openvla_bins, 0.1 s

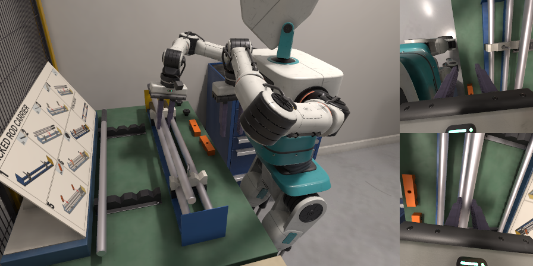R -141 -29 1058, -19 87 46, -94 -3 -34, 24. L 101 -6 887, -2 86 52, -95 14 -27, 48. Base. Camera 670, 2 -86 -51

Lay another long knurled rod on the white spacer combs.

128 129 128 128 128 128 0 128 128 128 128 128 128 95 128 128 128
